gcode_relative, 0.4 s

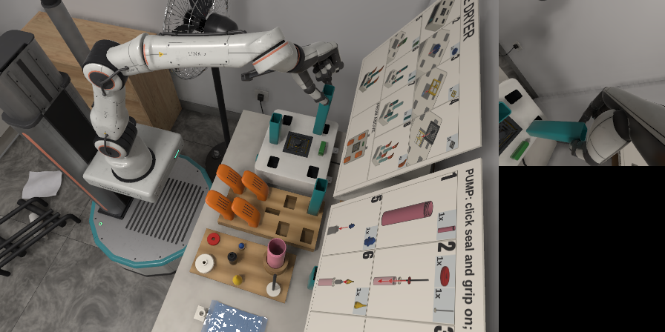R 710 208 257, 58 -2 -82, 2 100 0, 21, tips 22 36 176, 22 93 178, 10 64 89, -14 60 80, -31 60 72. Base. Camera 731 -470 979, -19 46 -87, 95 30 -4

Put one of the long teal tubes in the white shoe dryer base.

G91 G1 X12.6 Y26.7 Z-18.1 A0.0 B0.0 C0.0 S5.9
